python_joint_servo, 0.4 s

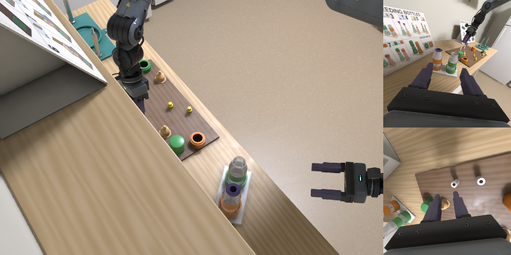R joints 32 78 -67 86 -41 4 -63, 406 -516 112, 24 21 -95, -38 -88 -29, 31. L joints 30 53 -87 104 8 17 -142, 379 44 181, 33 -92 -21, -94 -34 0, 66. Torso joints 679. Base. Camera 977 -1 1197, -47 -27 -84, -50 86 1
right.servo_j([0.563, 1.368, -1.163, 1.501, -0.713, 0.070, -1.095])
right.gripper.move(0.031)
left.servo_j([0.526, 0.920, -1.511, 1.819, 0.137, 0.300, -2.473])
left.gripper.move(0.066)
torso.move(0.679)
base.move(0.000, 0.000, 0.000)

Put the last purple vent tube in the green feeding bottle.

right.servo_j([0.545, 1.353, -1.138, 1.407, -0.796, -0.204, -0.687])
right.gripper.move(0.028)
